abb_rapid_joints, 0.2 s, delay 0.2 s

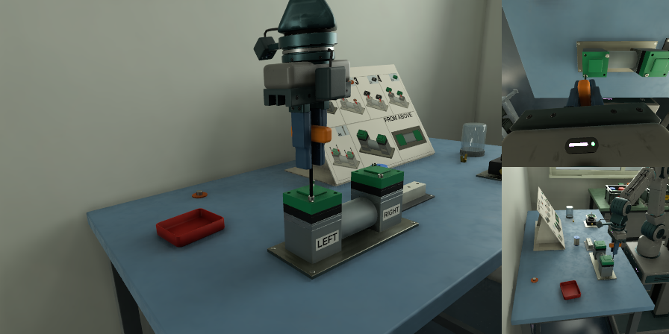R joints -25 7 15 110 -2 64 35, 381 258 160, 0 0 -100, 10 -99 0, 15. Torso joints 430. Base. Camera 45 563 275, 82 -51 -26, -55 -83 -6
MoveAbsJ [-25.0,6.9,15.1,109.6,-2.1,63.9,34.9], vmax, fine, tool0;
g_MoveTo 15.0;
Set_torso [430.5];
Set_base [0.0,0.0,0.0];

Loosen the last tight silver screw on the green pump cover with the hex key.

MoveAbsJ [-21.1,7.2,19.3,109.6,-3.0,64.1,-19.3], vmax, fine, tool0;
g_MoveTo 0.0;
